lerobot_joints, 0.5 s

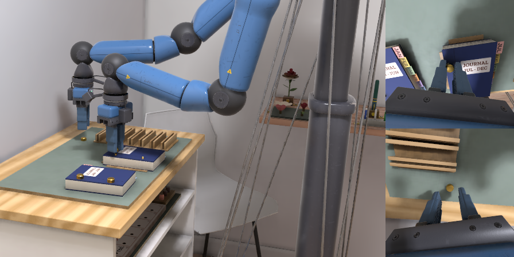R joints -16 38 48 0 -86 5, 627 -58 923, 0 0 -100, -19 98 0, 36. L joints -12 6 98 0 -104 168, 461 135 924, -1 0 -100, -41 -91 0, 17. Torso joints 800. Base. Camera 11 1573 1412, 16 -95 -27, -98 -17 4
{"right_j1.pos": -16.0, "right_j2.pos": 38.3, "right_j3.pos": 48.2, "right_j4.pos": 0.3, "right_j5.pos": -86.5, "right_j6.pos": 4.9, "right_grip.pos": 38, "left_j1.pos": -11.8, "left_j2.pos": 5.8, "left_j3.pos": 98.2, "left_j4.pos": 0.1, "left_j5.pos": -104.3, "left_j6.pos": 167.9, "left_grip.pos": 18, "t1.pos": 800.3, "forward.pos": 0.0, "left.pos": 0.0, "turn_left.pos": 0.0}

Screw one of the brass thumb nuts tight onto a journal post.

{"right_j1.pos": -16.0, "right_j2.pos": 38.4, "right_j3.pos": 48.1, "right_j4.pos": 0.3, "right_j5.pos": -86.4, "right_j6.pos": 4.9, "right_grip.pos": 38, "left_j1.pos": -11.9, "left_j2.pos": 5.5, "left_j3.pos": 96.9, "left_j4.pos": 0.0, "left_j5.pos": -102.4, "left_j6.pos": 167.7, "left_grip.pos": 0, "t1.pos": 800.3, "forward.pos": 0.0, "left.pos": 0.1, "turn_left.pos": 0.0}
